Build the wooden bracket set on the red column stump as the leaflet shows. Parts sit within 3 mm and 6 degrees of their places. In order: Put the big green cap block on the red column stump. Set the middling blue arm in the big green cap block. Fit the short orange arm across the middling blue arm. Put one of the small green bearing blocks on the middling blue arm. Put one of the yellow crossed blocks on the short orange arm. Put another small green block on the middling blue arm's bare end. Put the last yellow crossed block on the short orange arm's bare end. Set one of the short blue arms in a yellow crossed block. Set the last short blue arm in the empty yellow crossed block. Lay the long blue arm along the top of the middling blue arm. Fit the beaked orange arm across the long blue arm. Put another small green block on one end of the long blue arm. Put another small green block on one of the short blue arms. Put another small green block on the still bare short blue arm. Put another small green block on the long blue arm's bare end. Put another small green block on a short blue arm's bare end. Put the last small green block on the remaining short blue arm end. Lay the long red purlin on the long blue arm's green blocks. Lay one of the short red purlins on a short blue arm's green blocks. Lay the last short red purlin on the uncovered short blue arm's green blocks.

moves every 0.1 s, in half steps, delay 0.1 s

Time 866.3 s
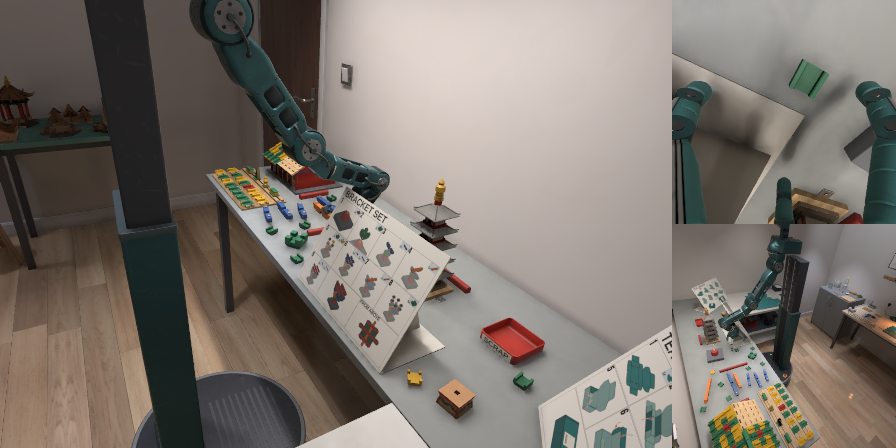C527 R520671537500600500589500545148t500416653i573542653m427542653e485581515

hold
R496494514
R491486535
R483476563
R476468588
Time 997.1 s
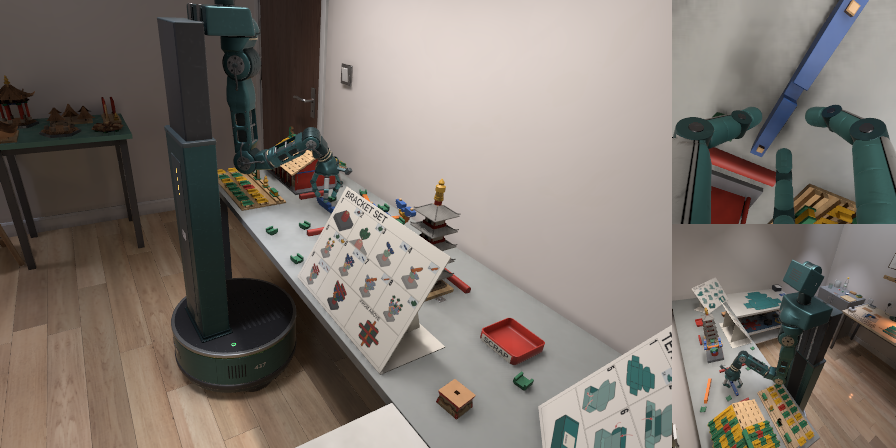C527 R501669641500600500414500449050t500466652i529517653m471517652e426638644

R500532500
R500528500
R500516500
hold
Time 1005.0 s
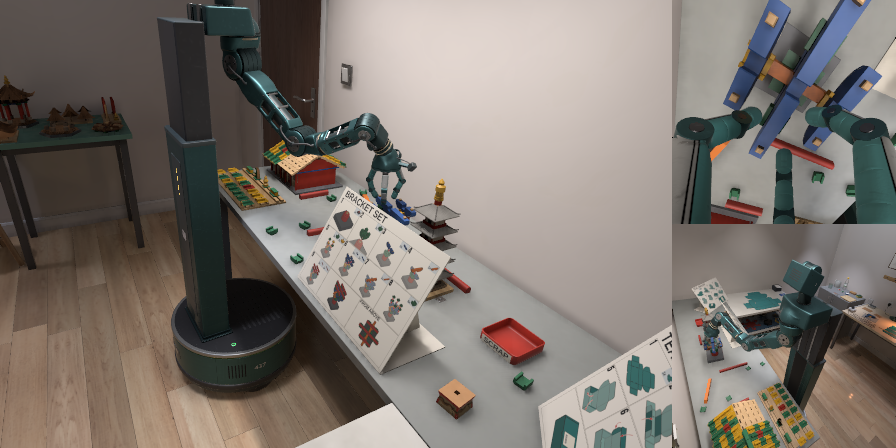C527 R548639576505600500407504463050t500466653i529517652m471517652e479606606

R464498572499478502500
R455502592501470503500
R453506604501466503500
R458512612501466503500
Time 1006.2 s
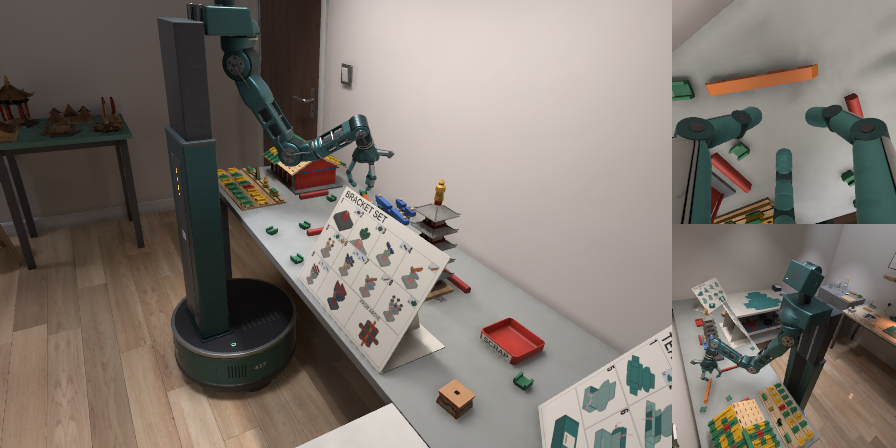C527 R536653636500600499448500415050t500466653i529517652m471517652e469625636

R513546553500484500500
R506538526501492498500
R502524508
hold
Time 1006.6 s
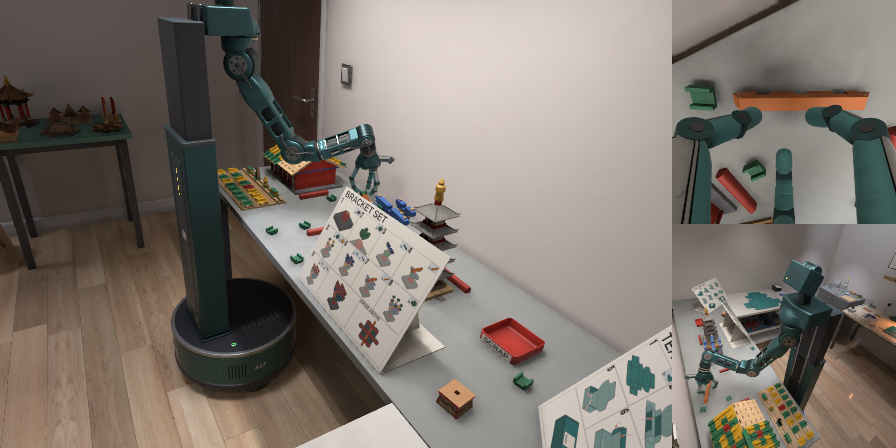C527 R539665652500600499462499407050t500466653i529517652m471517652e469625641

R500500500500500500500
hold
Rt500488500i509505500m506496501
Rt500480502i513508502m506497502
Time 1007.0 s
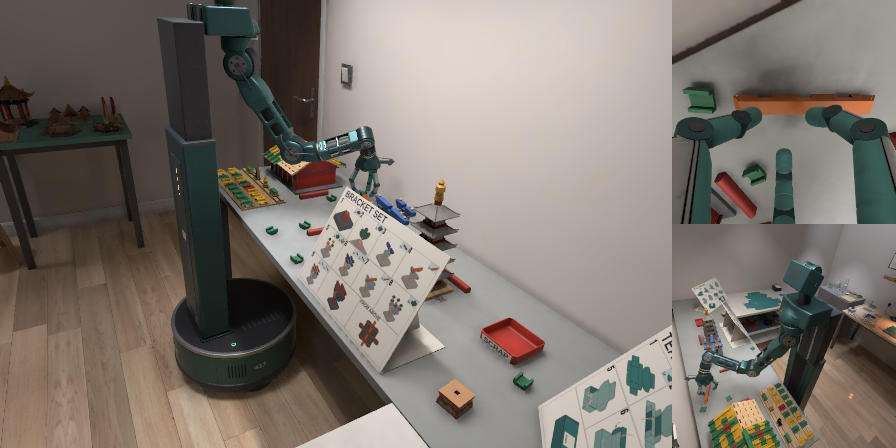C527 R540666652500600500462500407050t500466653i529517652m471517652e469625641

Rt500480502i513508502
Rt500481499i513508501m506497501
Rt500488498i512507499m506496500
Ri510506499m507496500
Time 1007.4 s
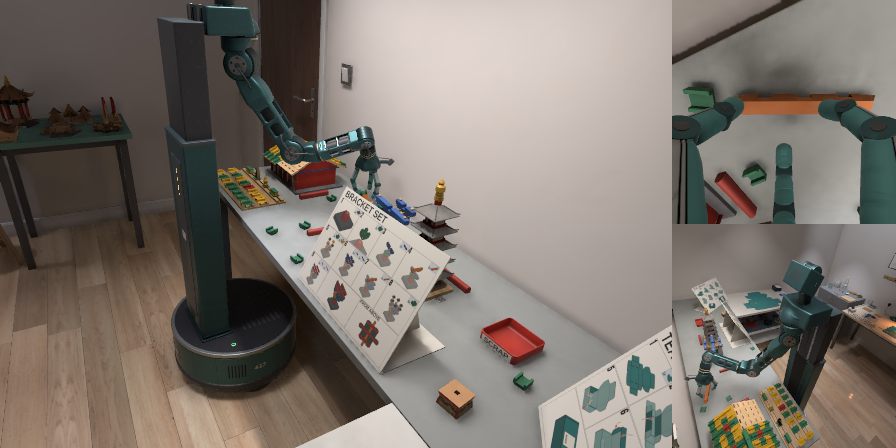C527 R540666652500600500462500407071t500444654i543525654m477513654e469625641

Ri508505498m508496499
Ri505503499m508495499
hold
Rm504498499
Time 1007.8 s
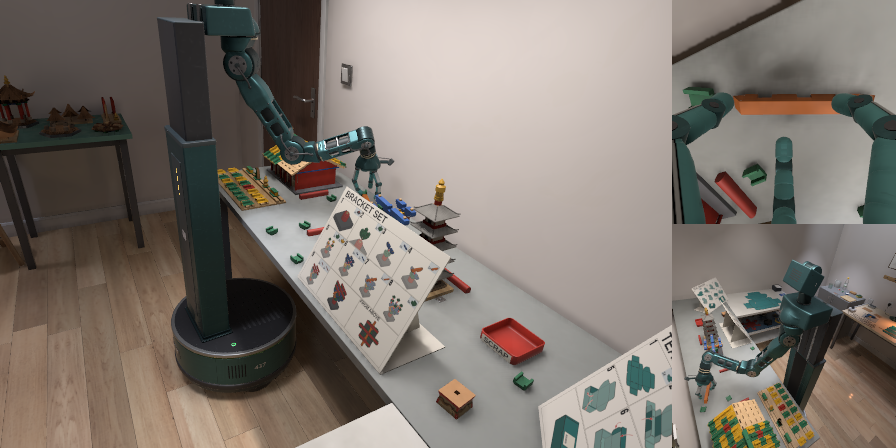C527 R540666652500600500462500407078t500437652i553531653m486508654e469625641

hold
hold
R500512500
R498526499
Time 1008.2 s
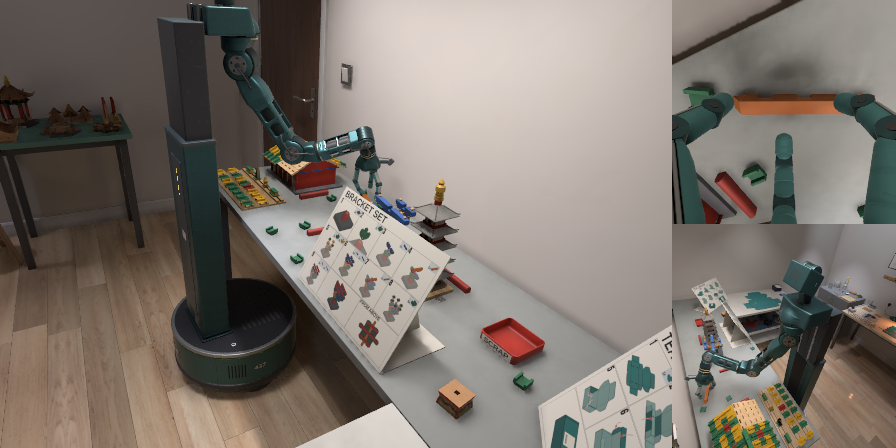C527 R540666652500600500462500407076t500437652i554531653m489506653e469625641

R498536499
R500536500
R500532500
R500528500
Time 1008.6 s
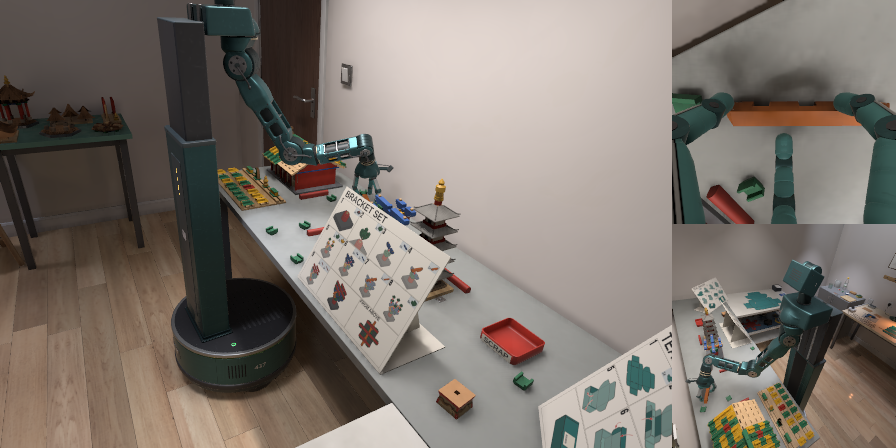C527 R540673652500600500462500407076t500437652i554531653m489506653e468626641

R498516499
hold
hold
hold
Rt500511500i492495500m507496496
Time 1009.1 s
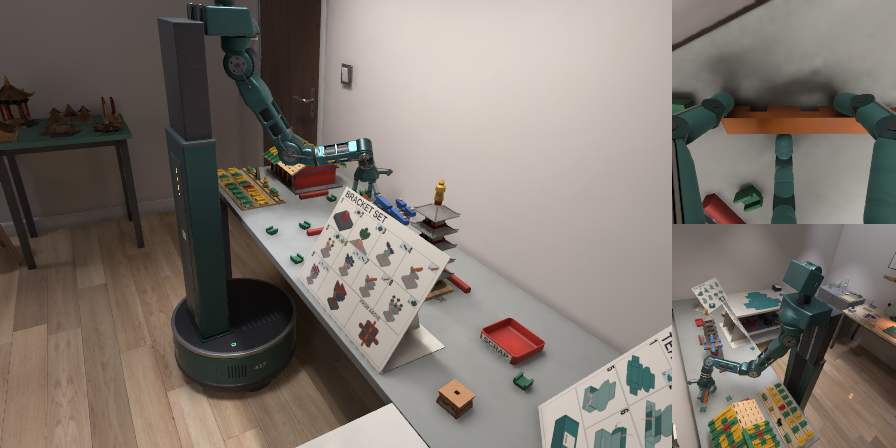C527 R539677652500600500462500407076t500437652i554531653m489506653e467626641

hold
Rm507496496
Ri496498500m507496496
Rt500502500i496498500m507496495
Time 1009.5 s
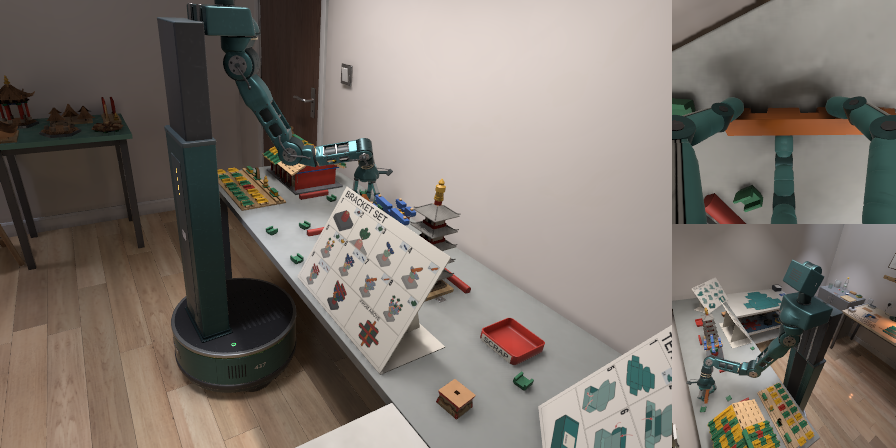C527 R539677652500600500462500407060t500447652i548528653m495503650e467626641

Rt500503500i494497500
Rt500504500i493496500
Rt500505500i492496500
hold
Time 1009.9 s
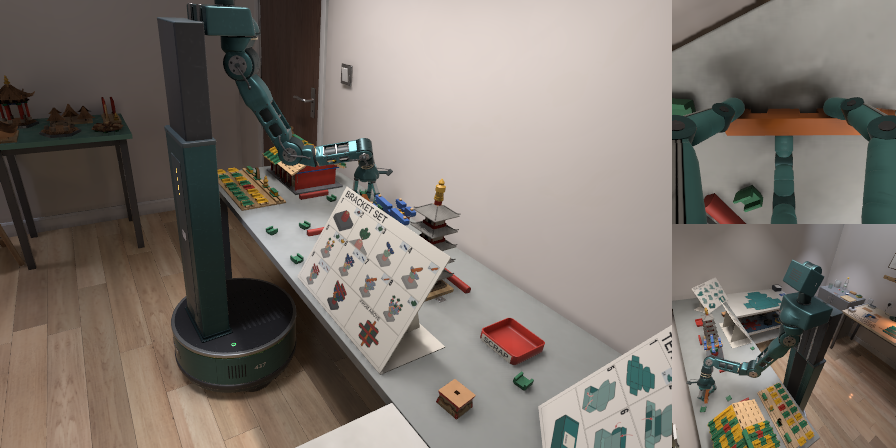C527 R539677652500600500462500407056t500448653i545526653m496502648e467626641

hold
Ri497498499
hold
R500496500
R500480500
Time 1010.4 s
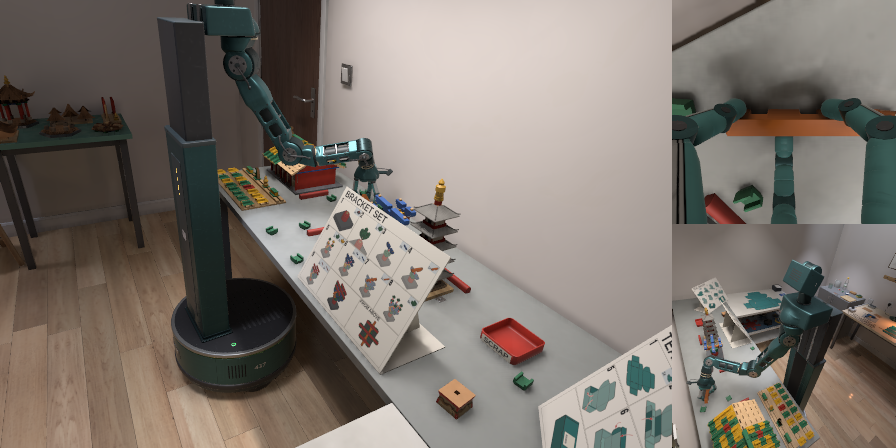C527 R539677652500600500462500407054t500449653i544525653m495503649e467626641

R500462496500502500500
R499448481500508500500
R496440463500516500500
R491430438498528499500
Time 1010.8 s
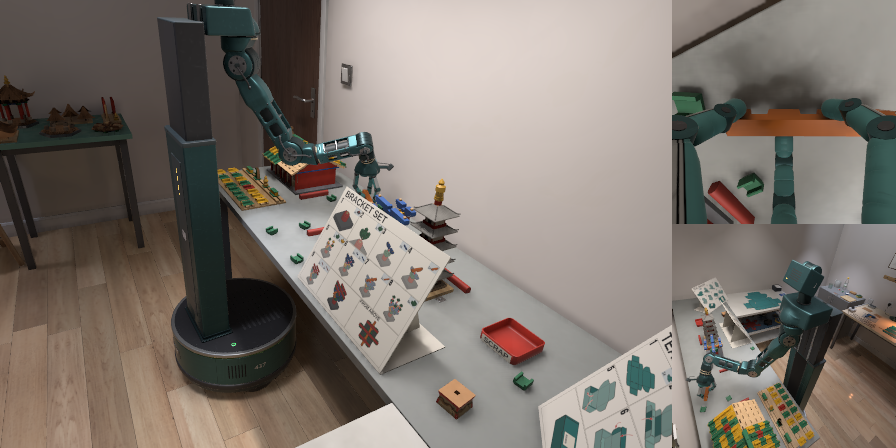C527 R539671651500600500461500408054t500449653i544525652m495503649e468626640

R490422416498538499500
R488416406498544499500
R490416403497544501500
R497420400497546501500
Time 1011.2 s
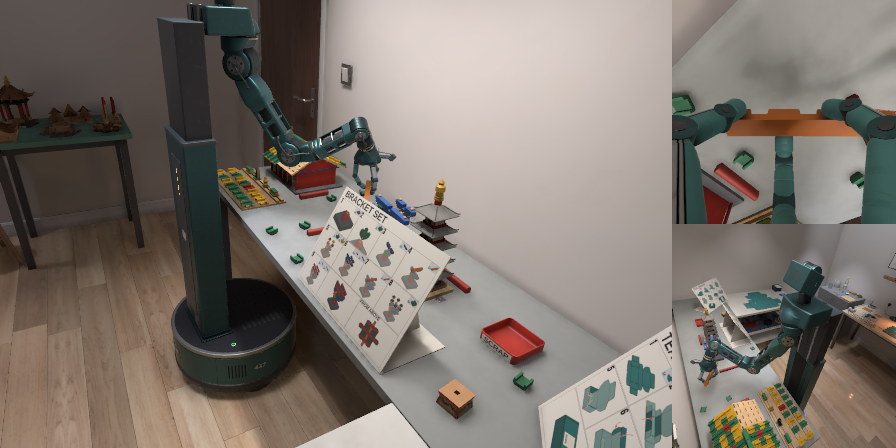C527 R538655636501600499441500419054t500449653i544525652m495503649e468625634

R505426397497548498500
R516436394497550498500
R526444388497552498500
R540460387497554498500
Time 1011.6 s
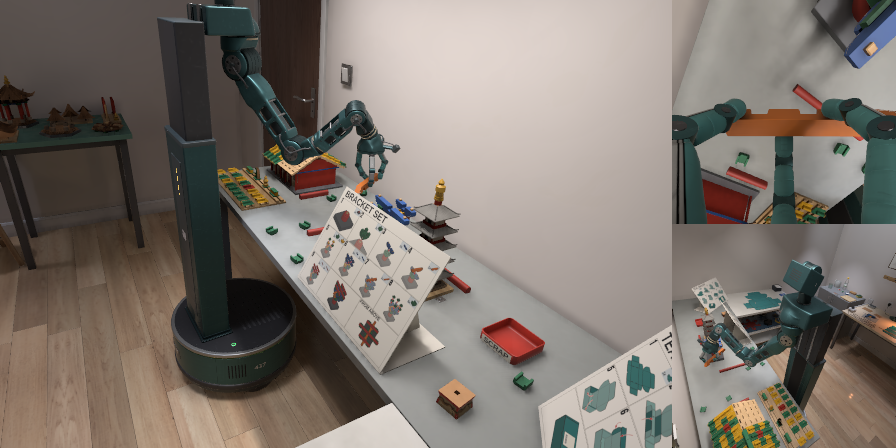C527 R538638613502600497416500445054t500449653i544525652m495503649e474619624

R553476390497556496500
R563490393496556495500
R566498399496552495500
R554506420496544495500
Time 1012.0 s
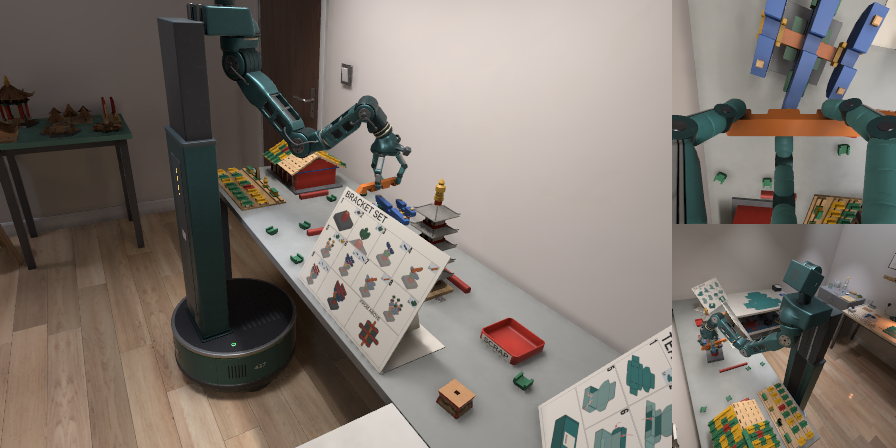C527 R549630586501600495401501490054t500449653i544525652m495503649e481608613

R540514442496532495500
R523526467497518498500
R511532488498508499500
R504522500
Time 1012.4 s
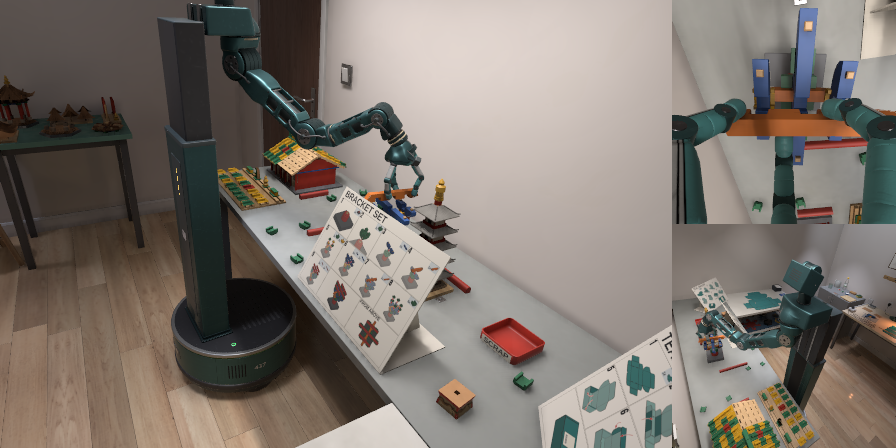C527 R558633572502600494401503515054t500449653i544525652m495503649e486600609

R501508503
hold
hold
R500502500
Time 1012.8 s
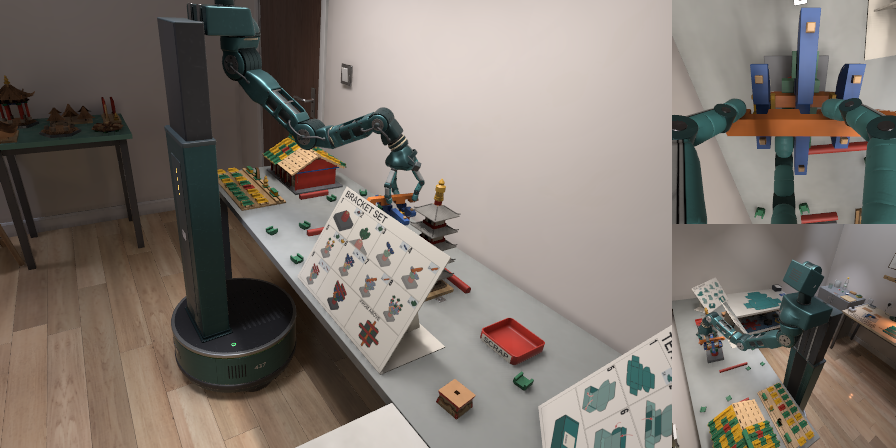C527 R558636572502600493401503516054t500449653i544525652m495503649e486601609

R500508500
R500510500501500498500
R500510500
R500508500
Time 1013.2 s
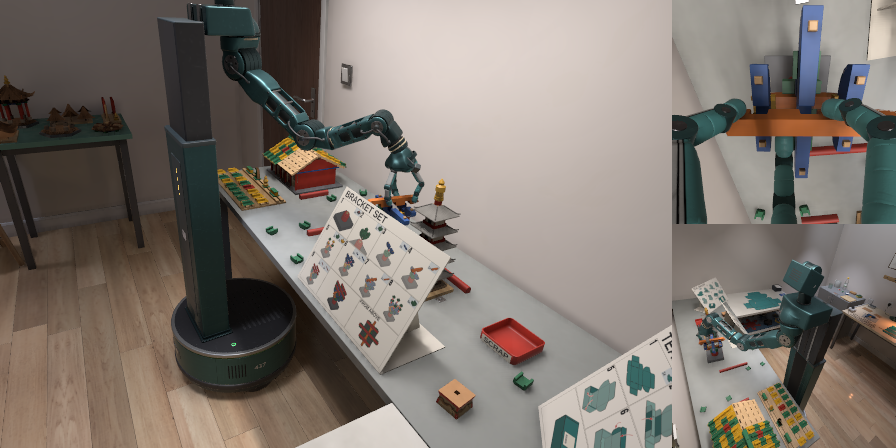C527 R558637572503600494401504516054t500449653i544525652m495503649e485601609

R499508502
R499508502
R500510500
R500510500
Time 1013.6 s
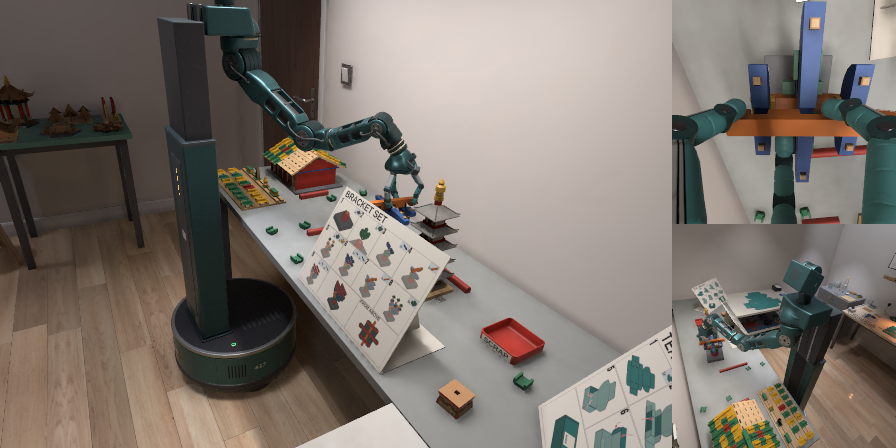C527 R558639572503600494401504516054t500449653i544525652m495503649e485602610

R500508500
hold
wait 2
R500502500
R500504500
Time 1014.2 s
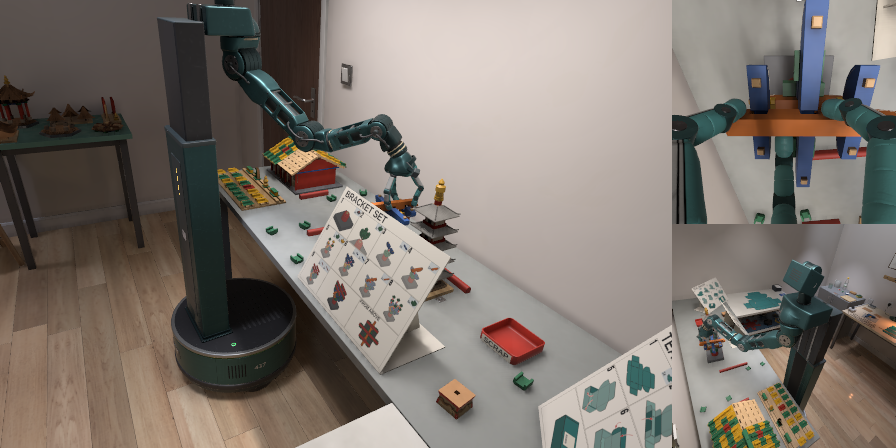C527 R559641572503600494401504516054t500449653i544525652m495503649e484602610

R500506500
R500506500
R500506500
R500506500
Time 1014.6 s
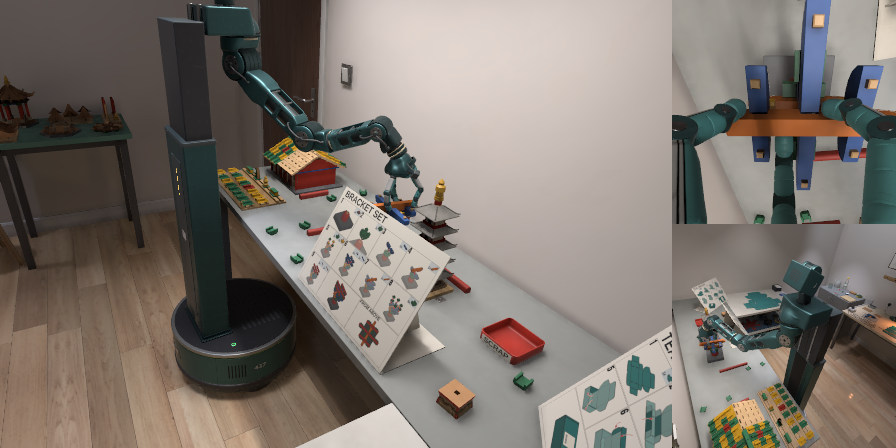C527 R559642572503600494401504516054t500449653i544525652m495503649e484603610

R500506500
R500506500
R500508500500498500500
R499508502
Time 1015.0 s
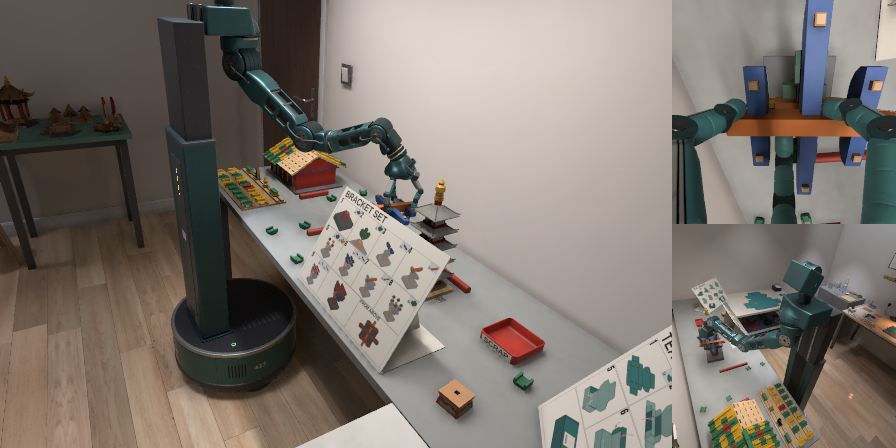C527 R559644572503600494401504516054t500449653i544525652m495503649e484603610

R498508499
R500506500
R500504500
hold
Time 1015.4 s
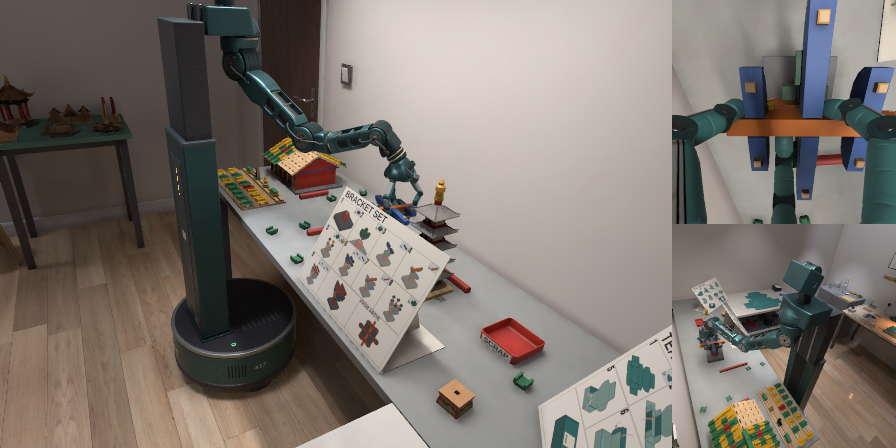C527 R558645572503600494401504515054t500449653i544525652m495503649e484603610

hold
Rt500489499i508505500m495503501
Rm496502501
Rt500489499m496502501
Rt500492499i507504499m494503502
